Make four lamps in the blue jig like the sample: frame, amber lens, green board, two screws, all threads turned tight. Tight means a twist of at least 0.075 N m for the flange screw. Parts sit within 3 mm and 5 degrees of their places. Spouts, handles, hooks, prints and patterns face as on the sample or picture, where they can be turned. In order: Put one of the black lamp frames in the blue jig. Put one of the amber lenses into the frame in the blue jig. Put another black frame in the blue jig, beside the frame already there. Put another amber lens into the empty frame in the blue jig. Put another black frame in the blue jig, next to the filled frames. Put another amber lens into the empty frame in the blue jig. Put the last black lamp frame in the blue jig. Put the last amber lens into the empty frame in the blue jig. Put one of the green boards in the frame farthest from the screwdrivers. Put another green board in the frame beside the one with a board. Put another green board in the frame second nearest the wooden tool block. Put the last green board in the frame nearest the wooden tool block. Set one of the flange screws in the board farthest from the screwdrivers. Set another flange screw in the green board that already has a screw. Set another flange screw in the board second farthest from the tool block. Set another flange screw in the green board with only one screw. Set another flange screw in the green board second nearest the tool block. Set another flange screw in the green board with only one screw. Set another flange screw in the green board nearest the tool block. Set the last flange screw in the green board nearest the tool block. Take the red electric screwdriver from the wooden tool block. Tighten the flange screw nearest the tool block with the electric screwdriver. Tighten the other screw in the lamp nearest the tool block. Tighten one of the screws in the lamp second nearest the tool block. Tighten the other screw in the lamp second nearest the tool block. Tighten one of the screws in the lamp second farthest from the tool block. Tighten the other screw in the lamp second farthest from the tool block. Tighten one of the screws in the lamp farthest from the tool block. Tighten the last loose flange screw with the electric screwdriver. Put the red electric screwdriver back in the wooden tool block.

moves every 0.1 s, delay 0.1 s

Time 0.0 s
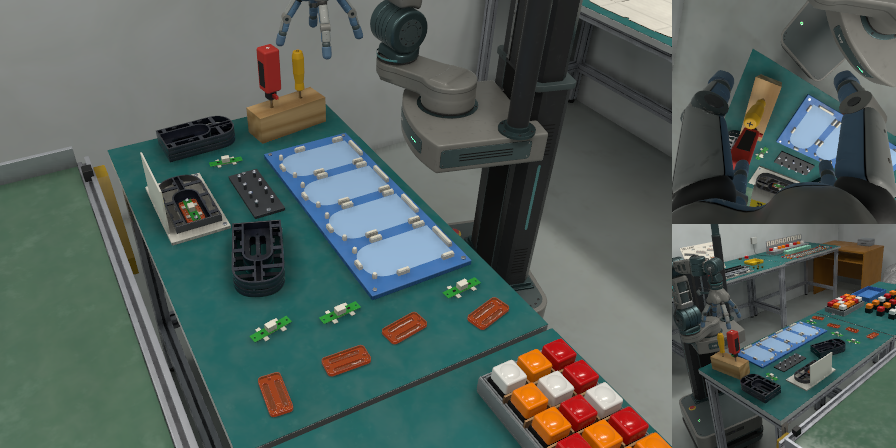C538 R494657627500600500518500402160t500407658i593500658m500593658r407500658e551601668

hold
R500497500
R500491500e500491500
R500483500e500482500
R500476500e500477501
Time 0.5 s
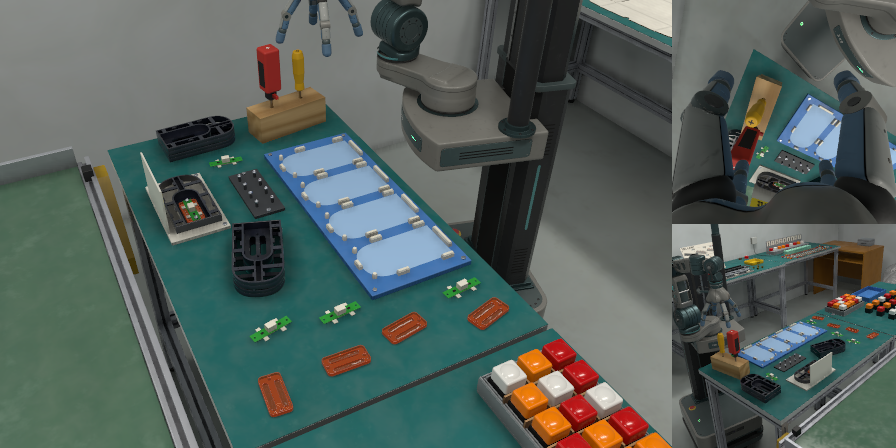C538 R494655627500600500518500402160t500407658i593500658m500593658r407500658e551600668

R500472500e500477502
R500472500e500477501
R500475500e500478500
R500477500e500478500
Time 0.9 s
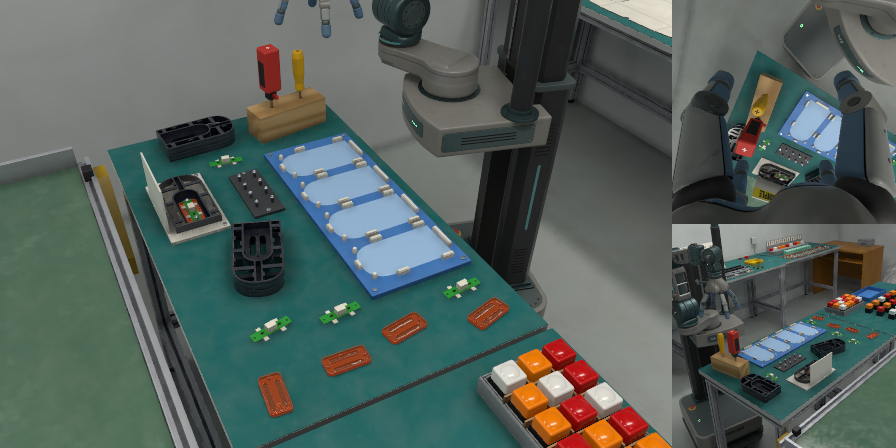C538 R494643627500600500518501402160t500407658i593500658m500593658r407500658e551590668

R500480500e500478498
R500485500e501481497
R500493500e501490498
hold
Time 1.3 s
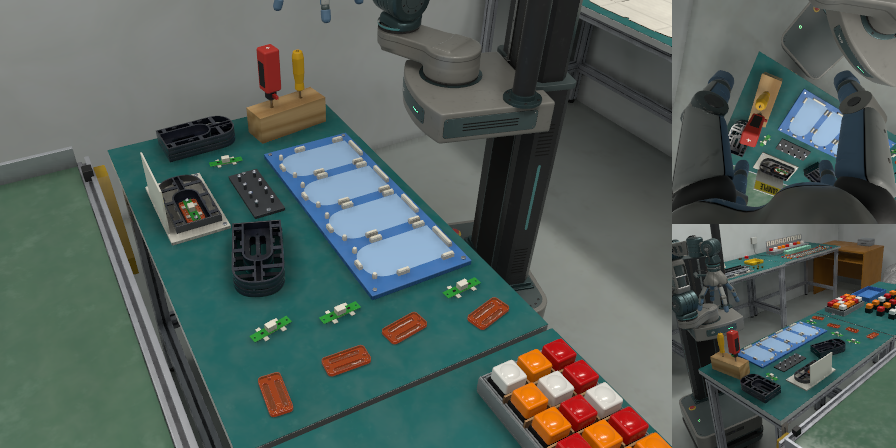C538 R494636627500600500518500402160t500407658i593500658m500593658r407500658e551580668

hold
hold
hold
B500500502
B500500506
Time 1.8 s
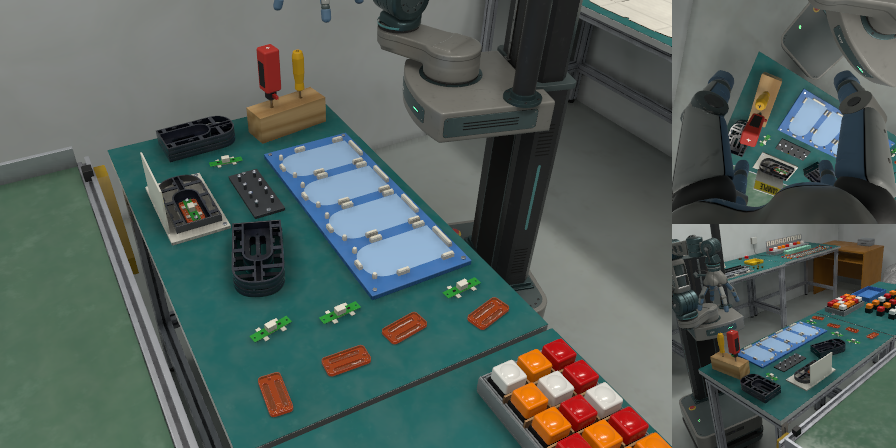C538 R494636627500600500518500402160t500407658i593500658m500593658r407500658e552580668

B500500514
B500500522
R500500499 B500500529
B500500535
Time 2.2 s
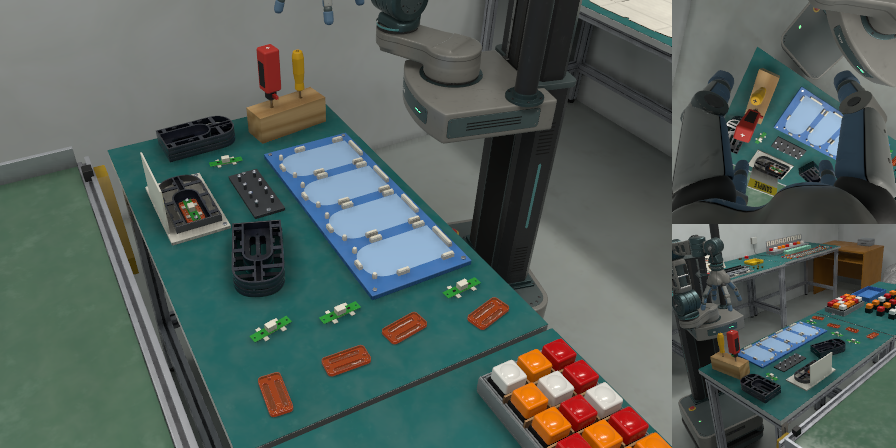C538 R495636623500600500523500403160t500407658i593500658m500593658r407500658e550580666

B500500542
B500500548
B500500553
B500500558
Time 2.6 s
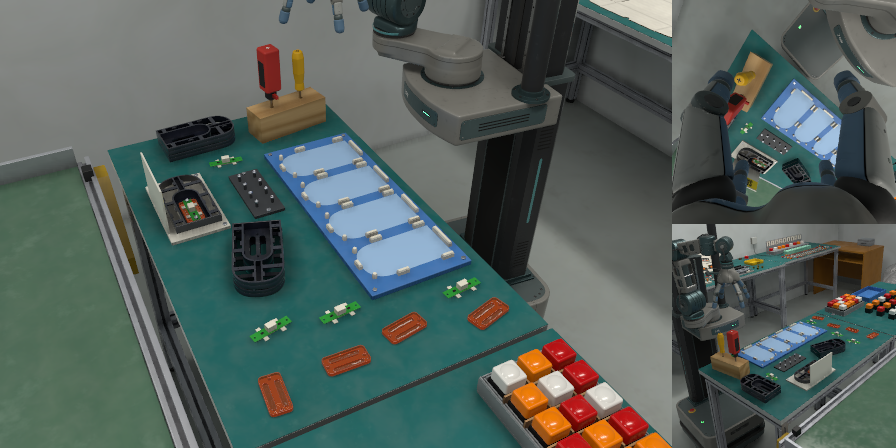C538 R498636610500600500536500407160t500407658i593500658m500593658r407500658e547580661

B500500563
R501499499 B500500567
B500500571
B500500575
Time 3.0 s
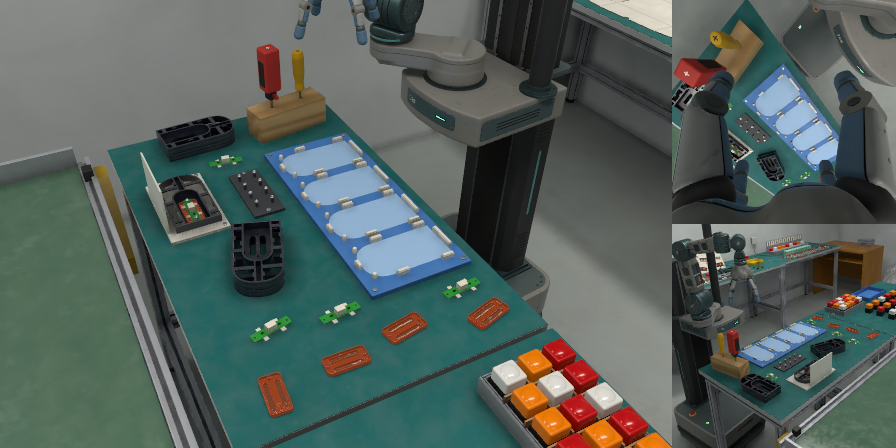C538 R506636592500600500554500416160t500407658i593500658m500593658r407500658e544580652

B500500578
B500500580
B500500581
B500500582
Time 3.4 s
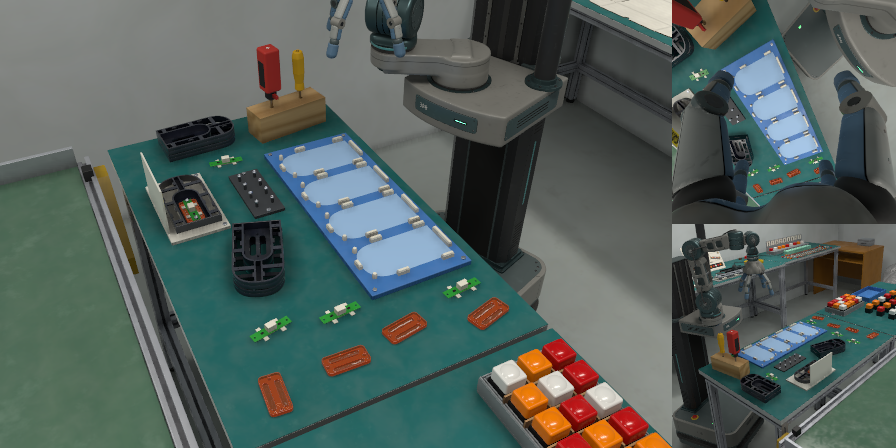C538 R520636573500600500572500431160t500407658i593500658m500593658r407500658e542580641

R500500500 B500500582
B500500582
B500500580
B500500579
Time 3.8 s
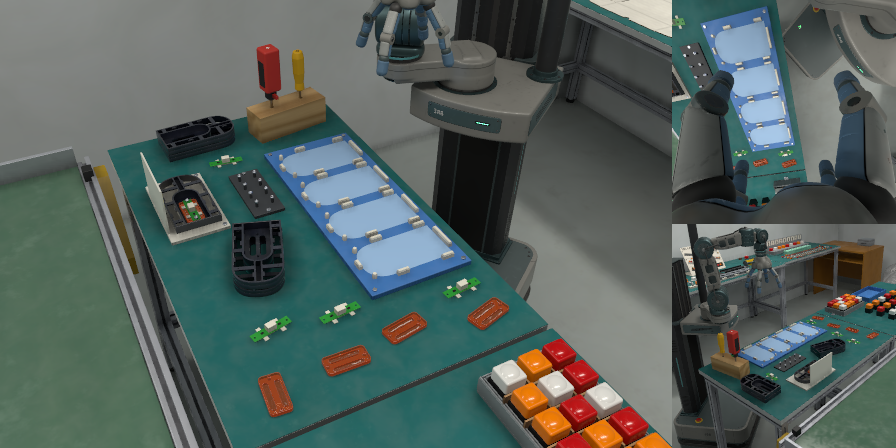C538 R539636557500600500587500451160t500407658i593500658m500593658r407500658e543580629

B500500576
B500500574
B500500570
B500500566
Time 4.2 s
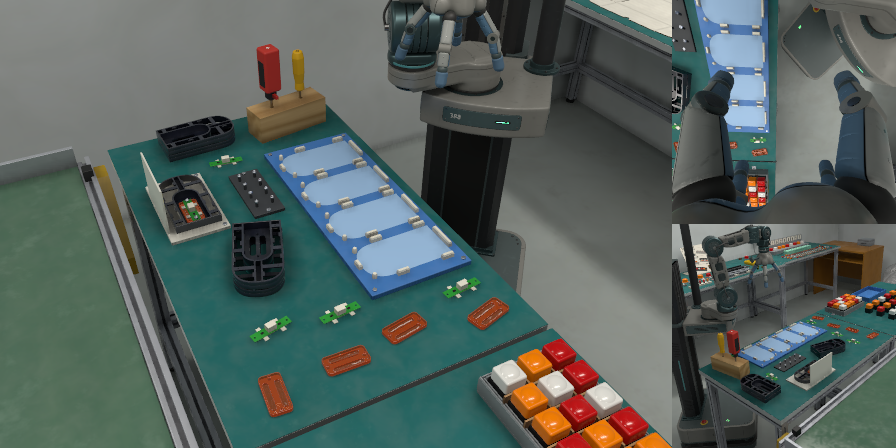C538 R559636547500600500596500473160t500407658i593500658m500593658r407500658e547580618

B500500560
B500500555
B500500550
R499500500 B500500544
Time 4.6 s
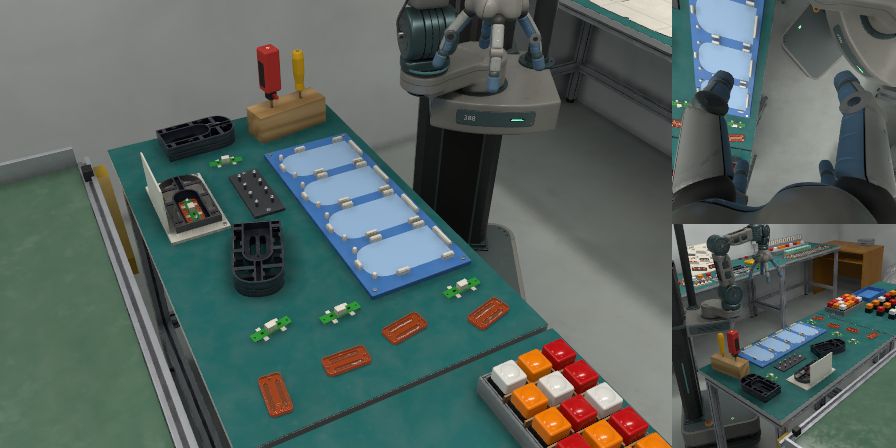C538 R576636543500600500600500491160t500407658i593500658m500593658r407500658e551580610

B500500538
B500500531
B500500525
B500500518
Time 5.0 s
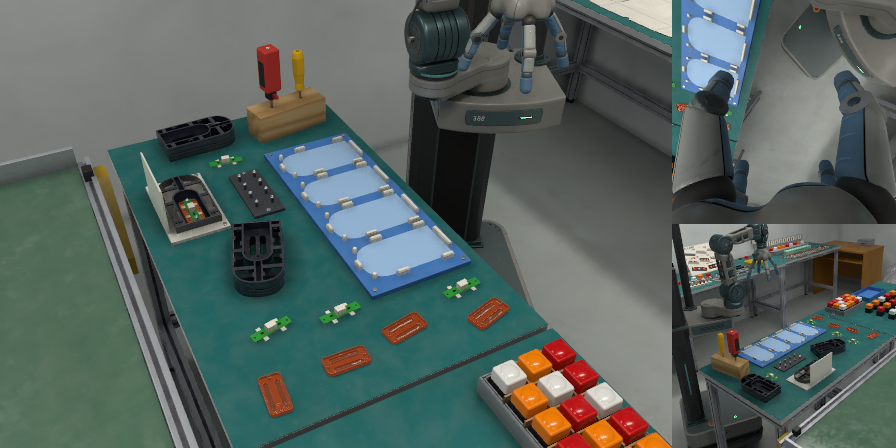C538 R587636542500600500600500502160t500407658i593500658m500593658r407500658e555580606

R499500500 B500500510
B501500503
B507500500
B517500500
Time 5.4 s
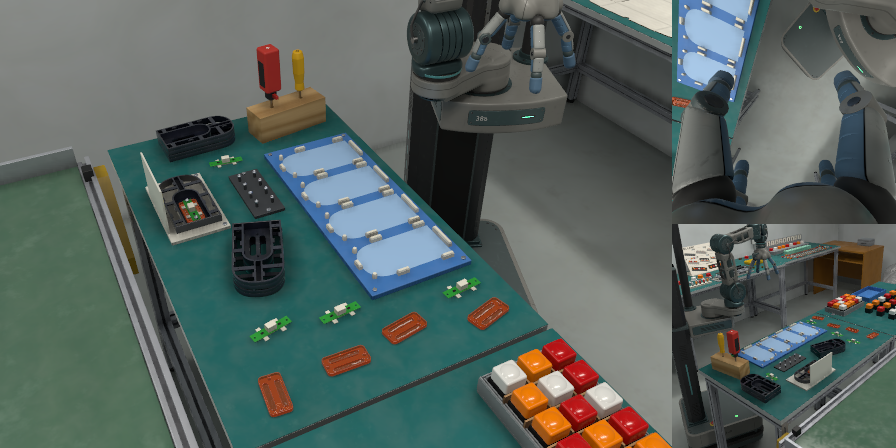C538 R589636542500600500600500505160t500407658i593500658m500593658r407500658e557580604

B529500500
B540500500
B549500500
B555500500
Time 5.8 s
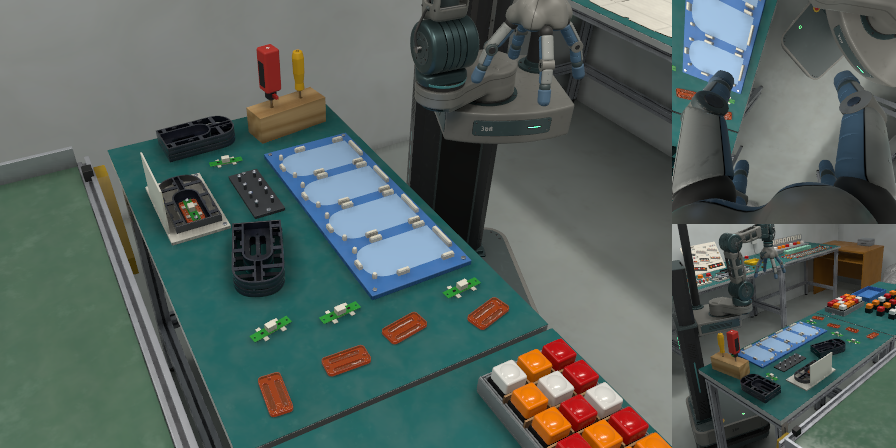C538 R590636528500600500600500505160t500407658i593500658m500593658r407500658e557580592

B560500500
B563500500
B563500501
B561500501
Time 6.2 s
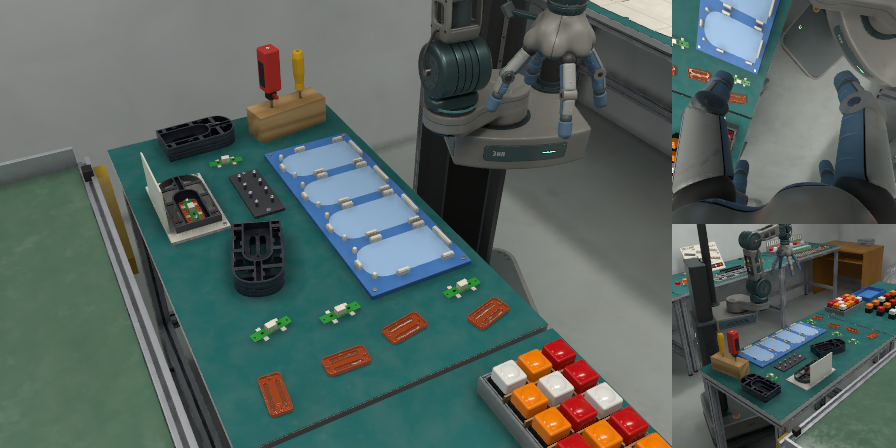C538 R592636500500600500600500505160t500407658i593500658m500593658r407500658e559580566

R500500501 B557500501
B550500500
B542500500
B533500500
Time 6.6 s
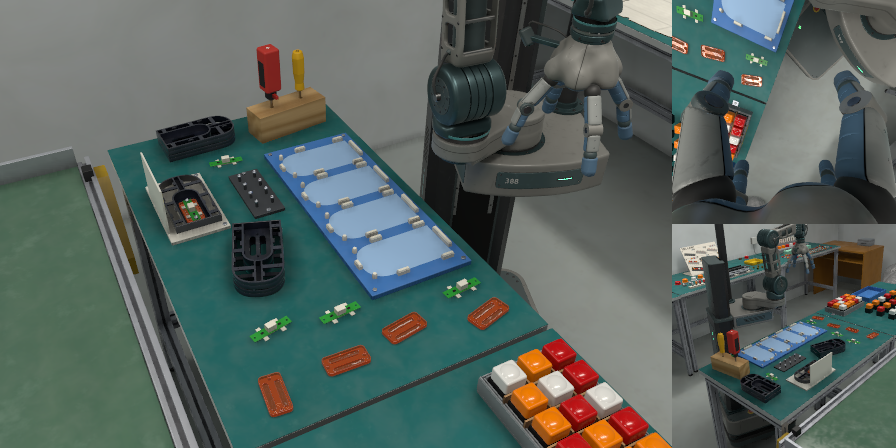C538 R593636476500600500600500505160t500407658i593500658m500593658r407500658e560580540

B522500500
B511500500
B502500497
B499500491
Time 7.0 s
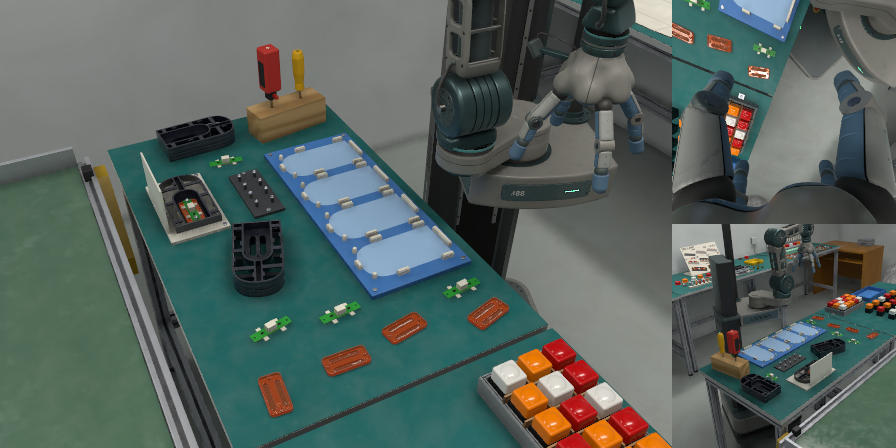C538 R594636468500600500600500505160t500407658i593500658m500593658r407500658e561579530

B499500481
B500500472
B500500464
R499500500 B500500457
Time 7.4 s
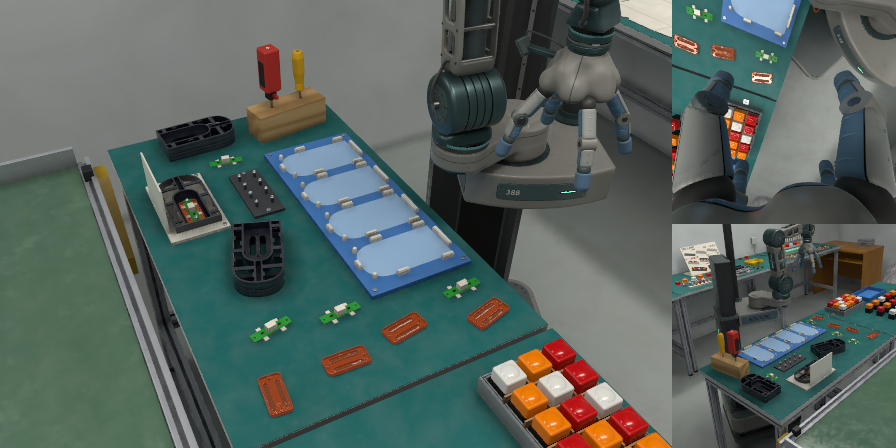C538 R587636468500600500600500499160t500407658i593500658m500593658r407500658e559580532

B500500450
B500500444
B500500438
B500500433
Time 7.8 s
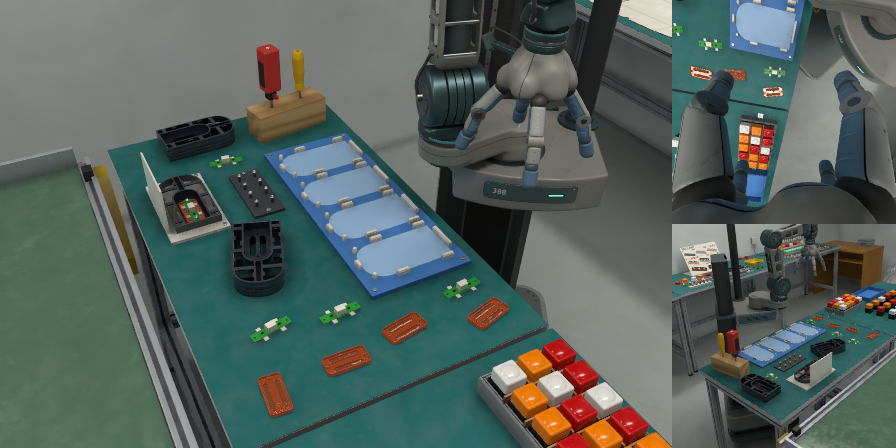C538 R572636471500600500599500483160t500407658i593500658m500593658r407500658e554580537

B500500428
B500500425
B500500422
R500500501 B500500421
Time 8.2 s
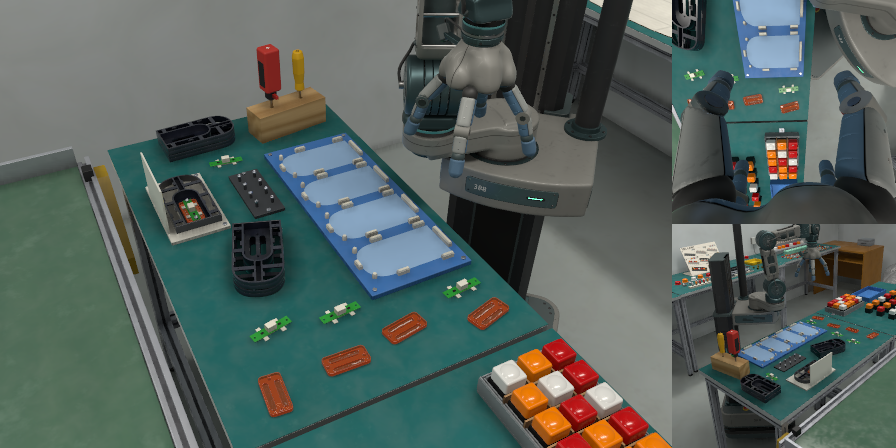C538 R551636478500600500592500461160t500407658i593500658m500593658r407500658e549580547

B500500420
B500500420
B500500421
B500500423
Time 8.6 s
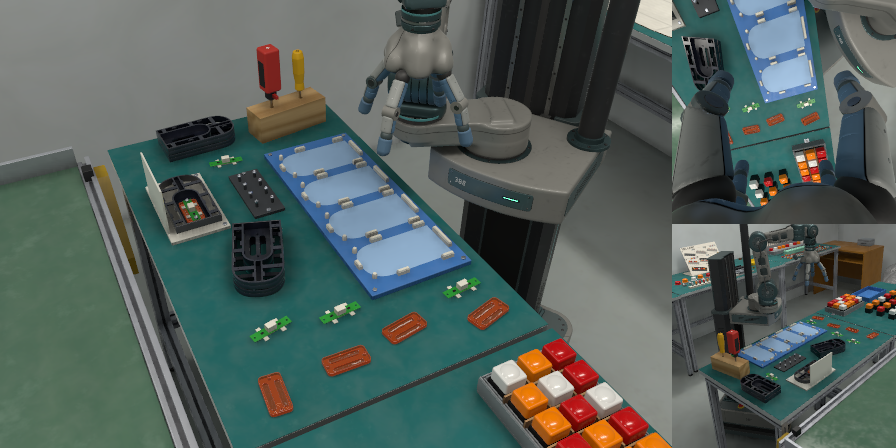C538 R531636491500600500580500440160t500407658i593500658m500593658r407500658e546580559

B500500426
B500500430
B500500435
B500500441
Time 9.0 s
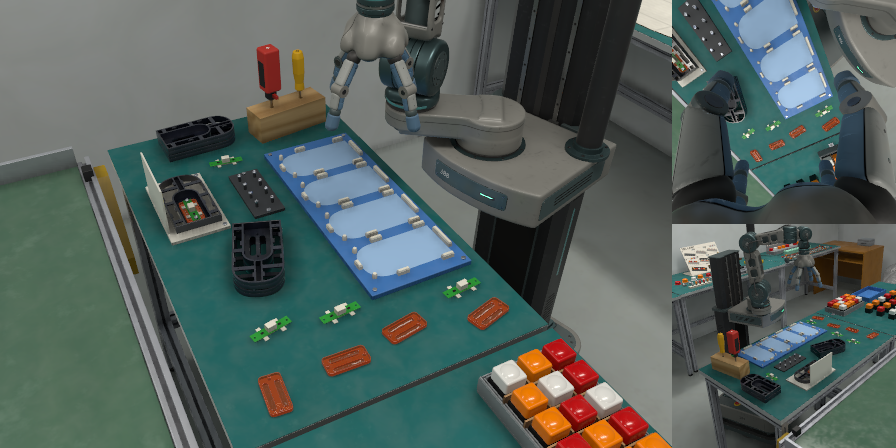C538 R516636507500600500564500423160t500407658i593500658m500593658r407500658e546580570

B500500447
B500500454
B500500461
B500500469
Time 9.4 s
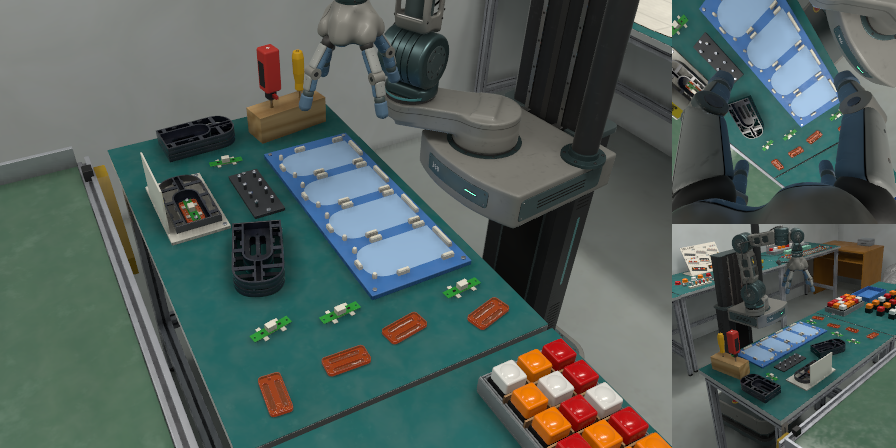C538 R508636520500600500551500414160t500407658i593500658m500593658r407500658e548580578

R500499499 B500500478
B500500486
R500500499
hold
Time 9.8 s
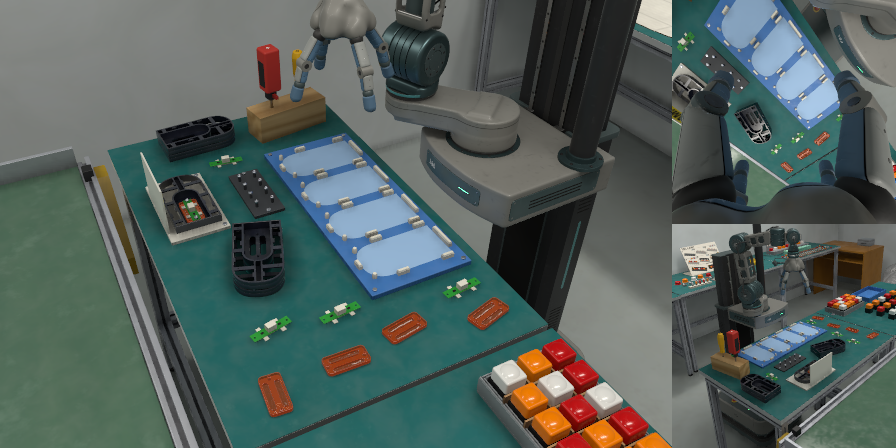C538 R506636526500600500546500411160t500407658i593500658m500593658r407500658e549579581

hold
hold
hold
Ri502500499r498500499
Ri509500496r491500496
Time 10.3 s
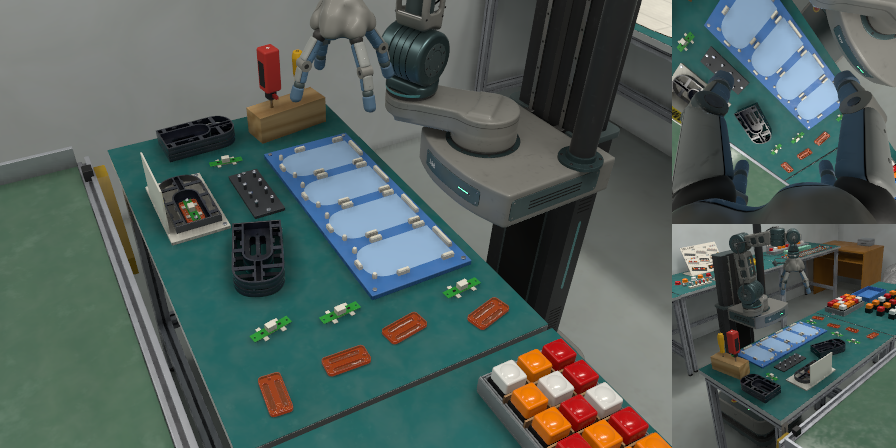C538 R506636525500600500546500411160t500407658i593500658m500593658r407500658e549580581

Ri515500492r485500492
Ri521500488r479500488
Ri517500489r483500489
Ri514500490r486500490
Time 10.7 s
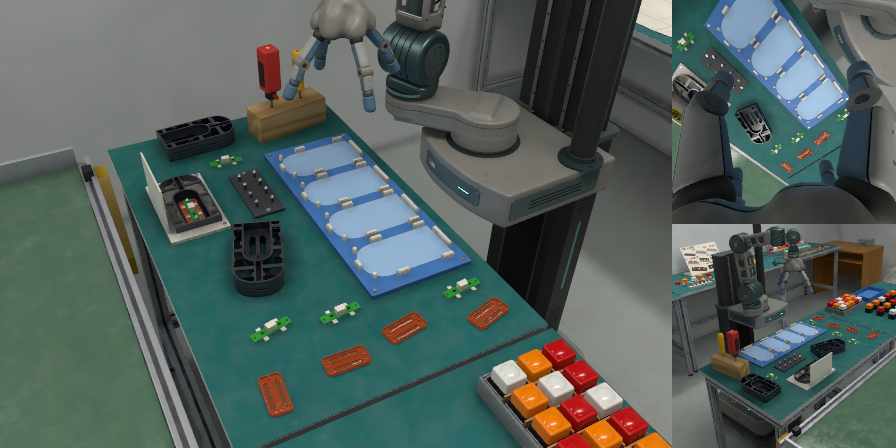C538 R506636525500600500546500411160t500407658i610500649m500593658r390500649e549580581

Ri511500491r489500491
hold
hold
R497498499500499500500t500511500m500490500e495499501
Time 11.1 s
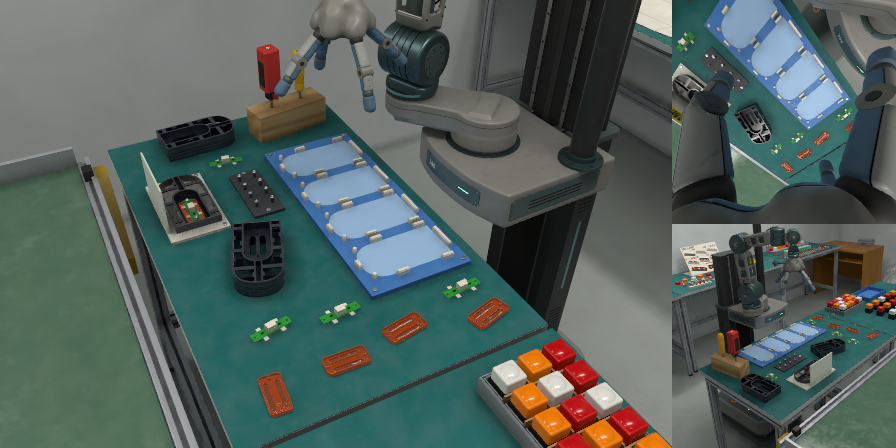C538 R506636525500600500546500411160t500407658i623500639m500593658r377500639e549580581

R496497497500497500500t500512500i501500499m500488500r499500499e492498501
R493502495500494500500t500511500m500489500e496500498
R490509492499491500500t500510499m500490499e498501494
R488513489500490500500t500511500m500489500e496500490
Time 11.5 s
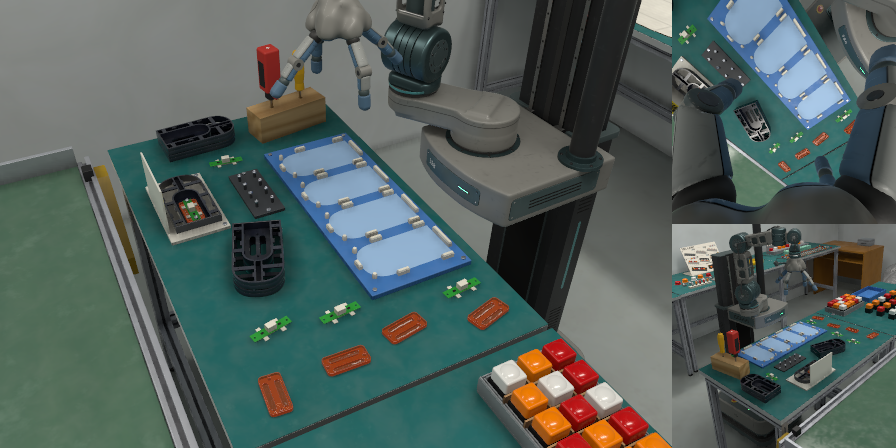C538 R503637524500600500552500414143t500419658i624500638m500581658r376500638e547579581

R484515488500487501500t500511500m500489500
R477525483500481501500t500511500m500489500
R471534477500476500500t500504500m500490500
R467538475500474500500t500504500m500496500
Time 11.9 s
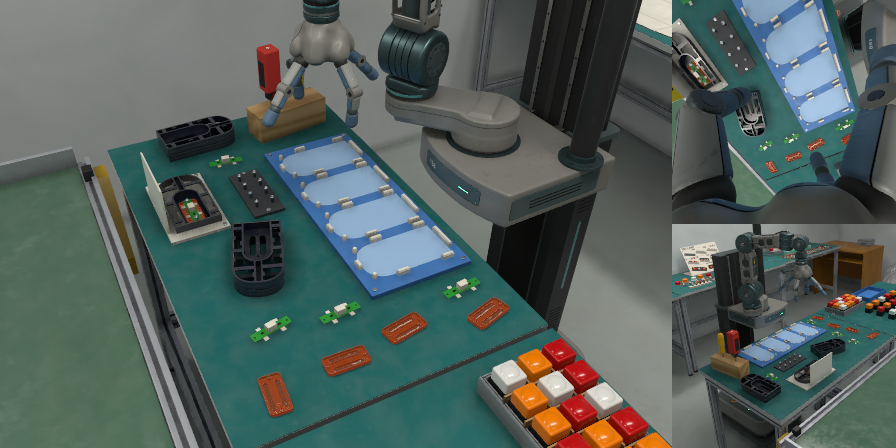C538 R495646518501600500570500429116t500433658i624500638m500569658r376500638e542579574

R466537474499473501500t500500499m500501500
R467536474499472501500t500506500i499500501m500494500r501500501
R467537474499472501500t500502500i501500500m500498500r499500500
R467537474500473502500t500505500i499500501m500493500r501500501
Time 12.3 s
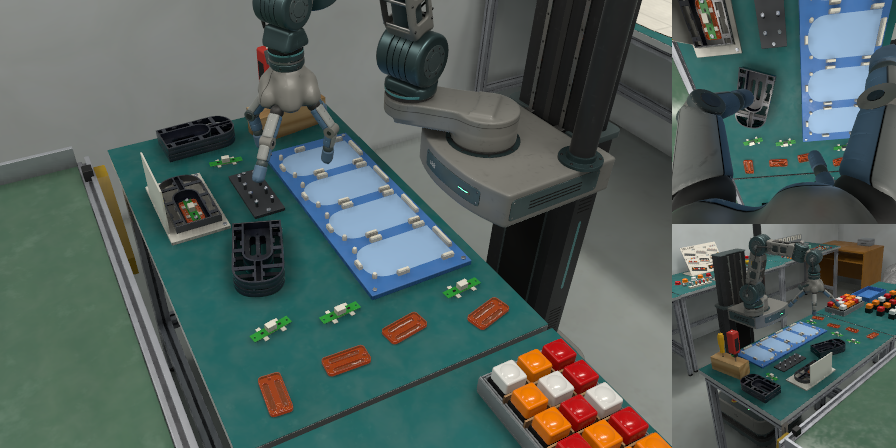C538 R481661507502600500593499463108t500437657i624500638m500564658r376500638e530581560

R468538475500474502500t500499500i501500500m500501500r499500500
R470540477499476501500
R474543481499480501500
R482545486499485501500
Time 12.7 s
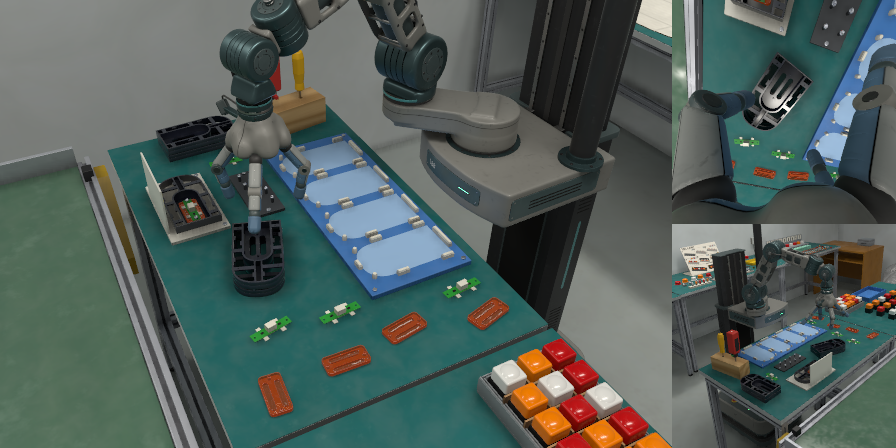C538 R468678497501600501600499499107t500437657i624500638m500563658r376500638e517588546

R490545491499491501500
R495540496
R499531499
R500519500e496509498
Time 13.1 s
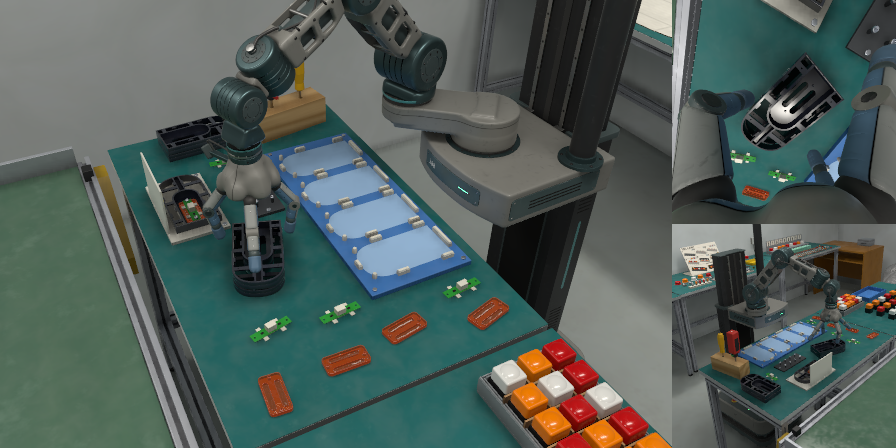C538 R463696494501600500599499510108t500437657i624500638m500564658r376500638e509596538

R501509500
hold
hold
hold
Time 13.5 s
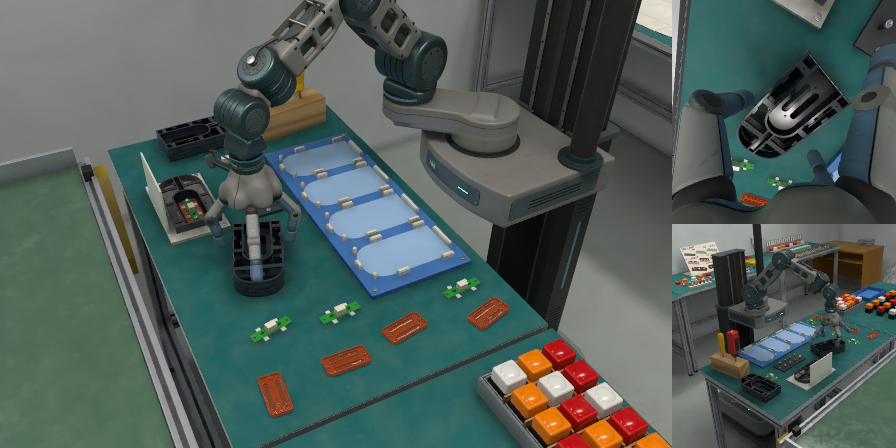C538 R464700494500600500599500510108t500437657i624500638m500564658r376500638e508598538

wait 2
R500501500
R500504500
R500509501
R500512501
R500514501
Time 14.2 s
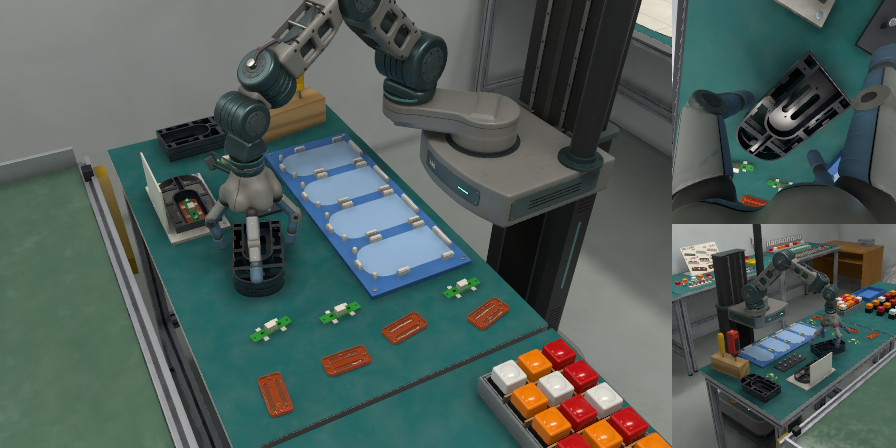C538 R464702494500600500599500510108t500437657i624500638m500564658r376500638e507599537

R500514500t500505500m500495500
R500510500m500490500
R500505500t500505500
Rt500505500m500496500
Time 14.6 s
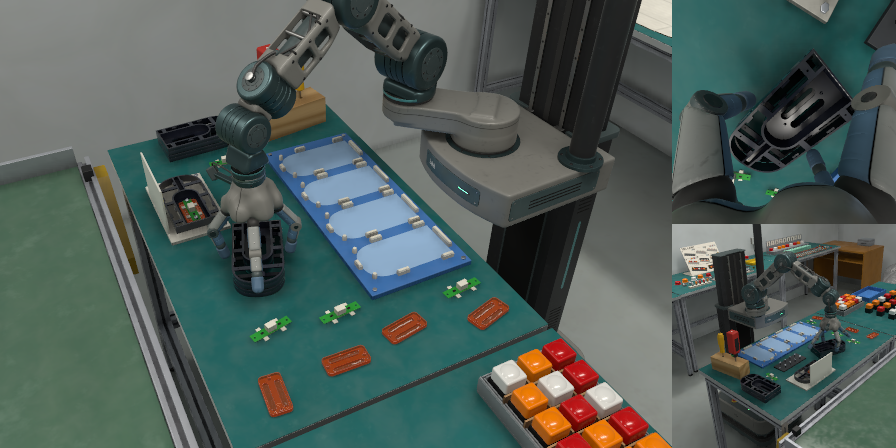C538 R464707494500600500599500510100t500440657i624500638m500560658r376500638e506601536

R500501500t500501500m500500499
Rt500509499i498500502m500486498r502500502
Rt500518497i495500504m500470494r505500504
Rt500525495i493500506m500461490r507500506
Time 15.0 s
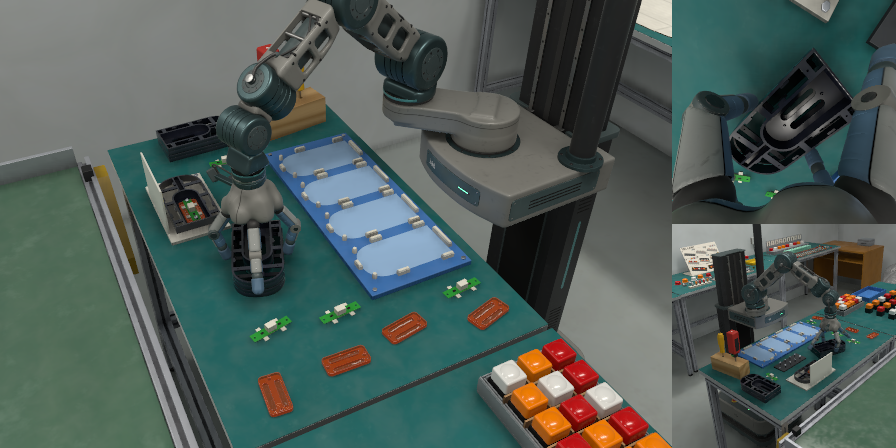C538 R464708494500600500599500510094t500443657i624500638m500556657r376500638e506601536

Rt500522496i493500506m500466491r507500506
R500499500t500519497i493500505m500470493r507500505
R500495500t500517497i493500505m500474494r507500505
R501491502t500515498i493500505m500476495r507500505
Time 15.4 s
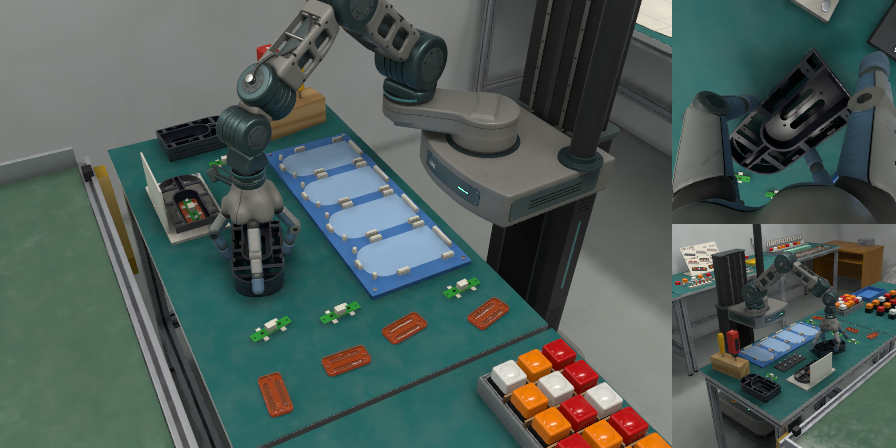C538 R464708494500600500599500510092t500444657i616500645m500555657r384500645e506601536

R503487508500502500500t500514498i493500505m500477496r507500505
R505485515500506500500t500513498i493500505m500478496r507500505
R508489526500510500500i493500504m500479496r507500504
R511495536500514500500
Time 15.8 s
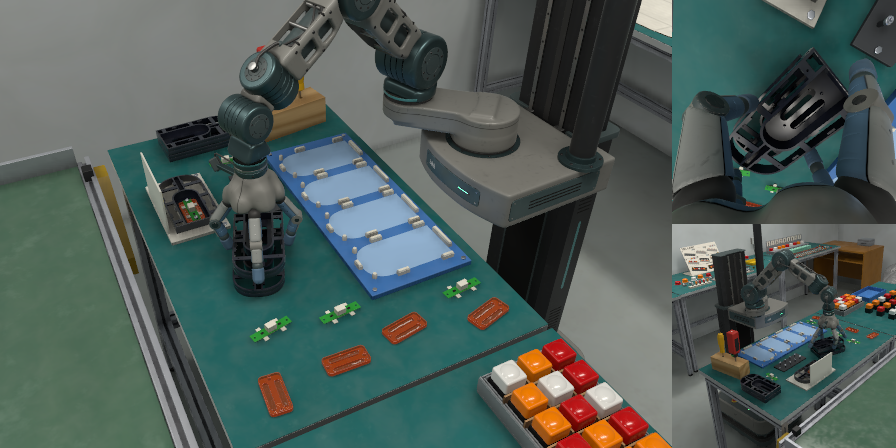C538 R465703497500600500600500506092t500444657i608500651m500555658r392500651e508598540

R513499545500517500500
R515500549501519500500i496500502r504500502
R516500550501520499500
R516500550500520499500i496500502r504500502
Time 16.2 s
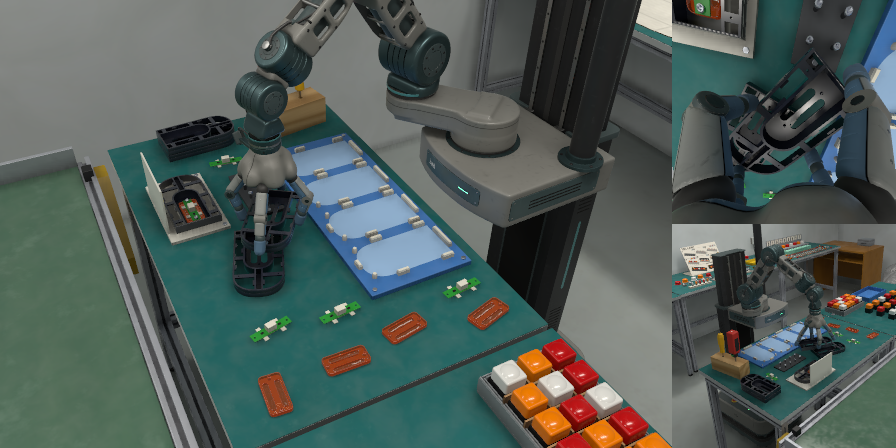C538 R470702515499600500598501482092t500444657i603500653m500555658r397500653e514592552

R516500551500520500500
R516499551500520500500
R515499550500519499500i497500501r503500501
R515500550501519499500
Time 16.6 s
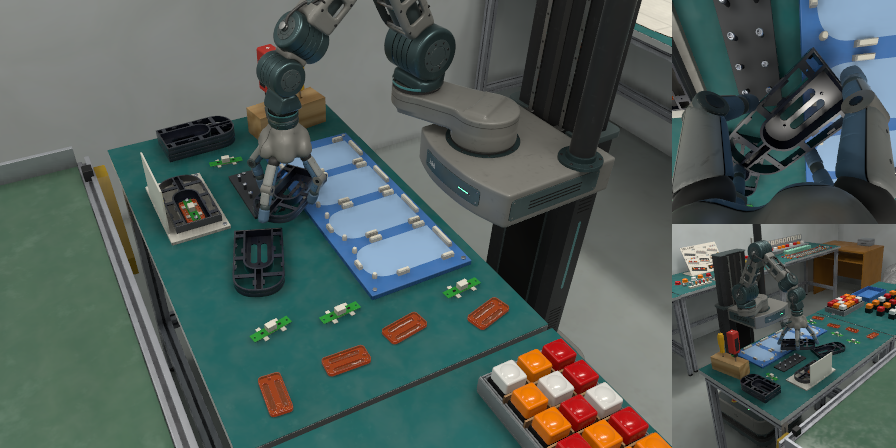C538 R478701537499600500588500453092t500444657i600500655m500555658r400500655e522587566

R516500551501520499500
R516500551500520500500
R515500551500520500500
R515500550501519499500
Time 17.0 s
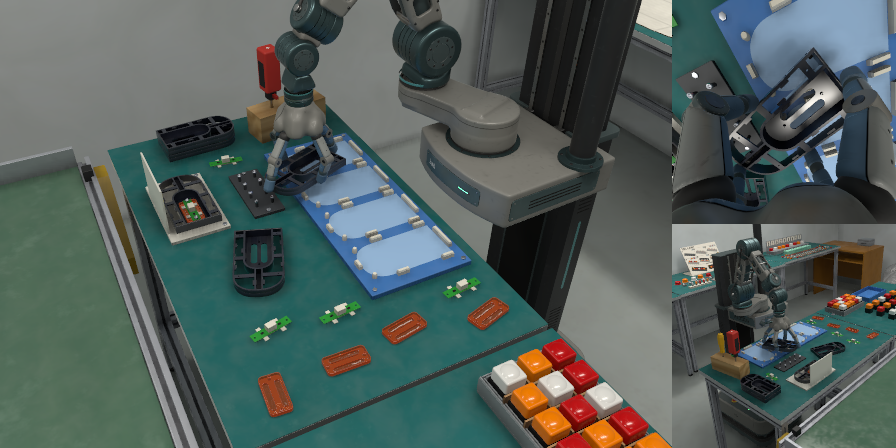C538 R484701559500600500571500430092t500444657i600500655m500555658r401500655e530583578

R514500545501518499500
R513500540500516500500e517499521
R510500531500512500500e513500517
R507501520501507500500
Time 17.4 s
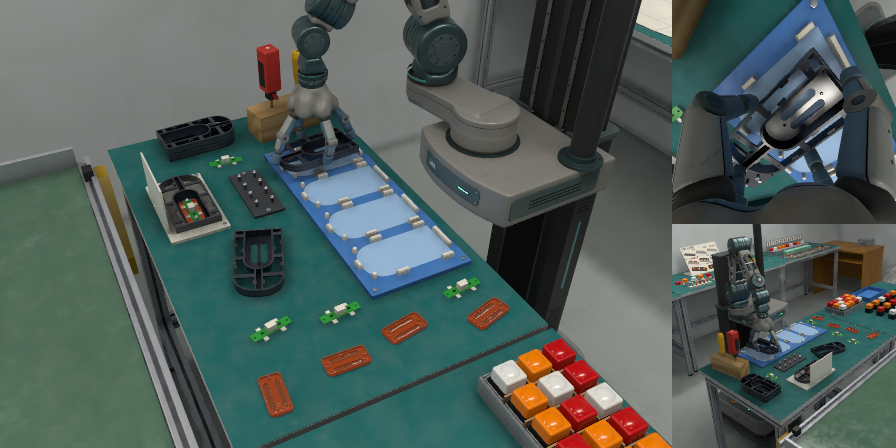C538 R491702578500600500550500413092t500444657i600500655m500555658r401500655e538582588

R502503509501503500500
R500504502
R500503501
R500501500500500500500
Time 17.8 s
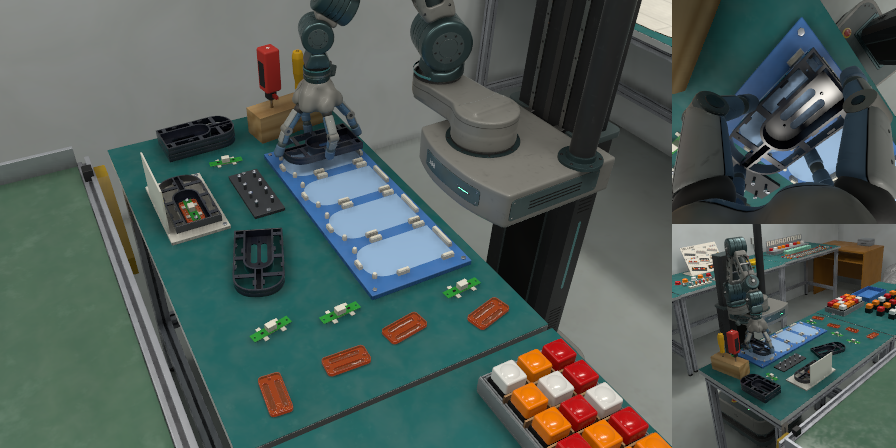C538 R493703584500600500544500410092t500444657i600500655m500555658r401500655e539582590

hold
hold
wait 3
R500501500500501500500
R500503500
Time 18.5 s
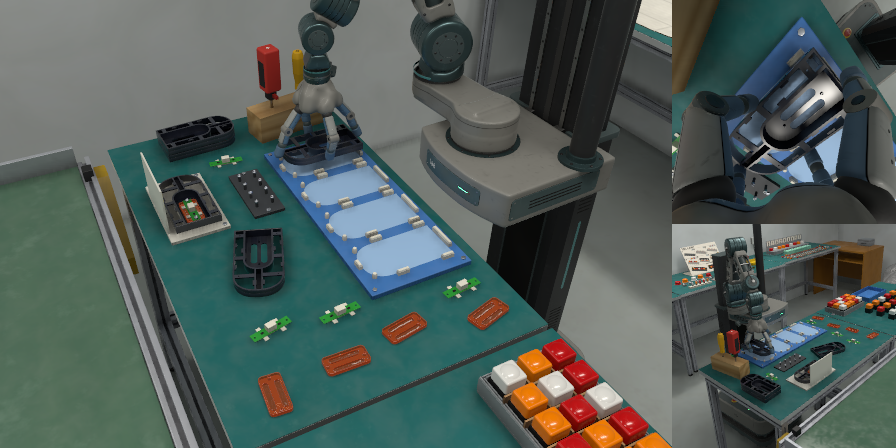C538 R493703584500600500544500410092t500444657i600500655m500555658r401500655e539582590

R501507500
R501511500
R501513500500501500500
R501512500
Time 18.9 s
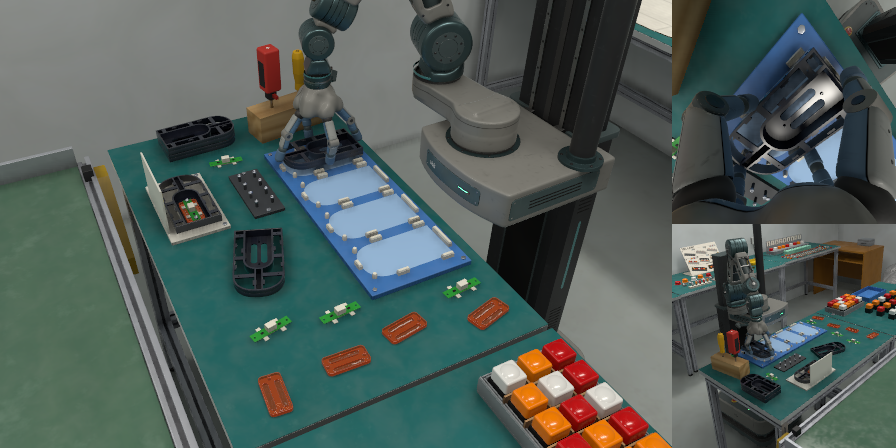C538 R493707584500600500543500410092t500444657i600500655m500555658r401500655e536583590

R500508500
R500505500
hold
hold
